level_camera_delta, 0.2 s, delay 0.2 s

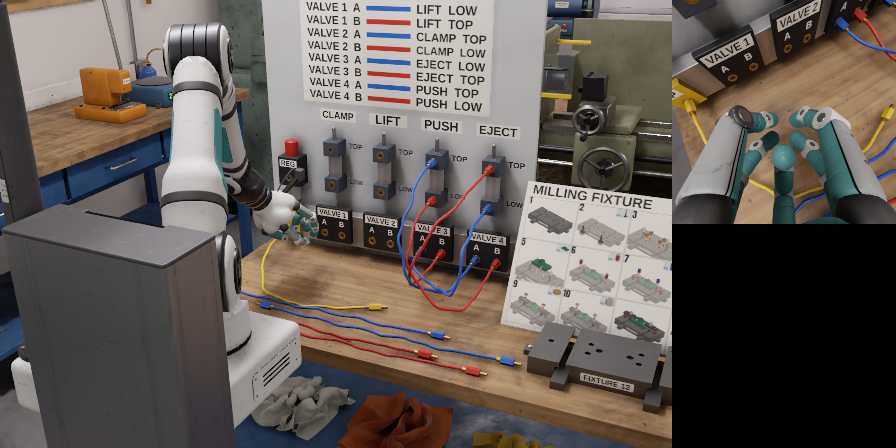R -97 686 1620, 54 75 39, -22 57 -79, 24, tips 0 -25 147, 23 -8 147, 9 12 147, 12 -17 93, -14 -4 146. Base. Camera 799, -1 38 93, 100 3 0

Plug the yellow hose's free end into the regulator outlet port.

R552524404497546500501t500500500i500500500m500501499r500500501l499500500 B500500500
